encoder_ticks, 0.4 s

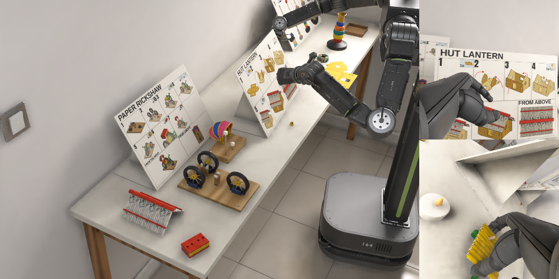R joints 62 40 -86 59 120 -47 -92, 584 -226 804, 20 -1 -98, 8 100 0, 67, tips 13 0 105, 20 80 106, 5 80 105, -8 35 47, -18 35 43. L joints 0 46 -4 127 63 -55 46, 454 175 988, 4 -73 -68, -100 -2 -3, 10, tips 13 -24 105, 13 -55 106, 5 -36 62, -8 -34 55, -18 -33 50. Torso joints 760. Base. Camera 285 1912 1984, 21 -77 -60, -96 -26 0
2753,2506,1064,2719,3408,1508,1000,67,13,0,105,20,80,106,5,80,105,-8,35,47,-18,35,43,2042,2568,2008,3491,2765,1424,2567,10,13,-24,105,13,-55,106,5,-36,62,-8,-34,55,-18,-33,50,760,0,0,2048

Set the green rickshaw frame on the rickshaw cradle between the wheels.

2770,2524,1061,2752,3396,1504,1028,53,13,10,106,19,74,107,5,75,105,-8,35,47,-18,34,43,2039,2563,2003,3487,2755,1425,2575,10,13,-23,105,12,-55,105,5,-36,62,-8,-34,55,-18,-32,49,760,0,0,2048
